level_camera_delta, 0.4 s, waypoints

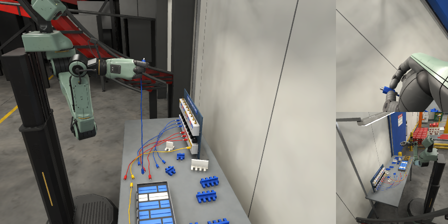R -102 231 960, 60 18 78, 79 0 -61, 1, tips 23 41 129, 26 67 131, 8 54 76, -14 52 67. Base. Camera 885, 0 43 90, 100 -1 0

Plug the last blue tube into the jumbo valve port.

R478539520500499500501t502512494i501490494m500500501r500500500 B500500500
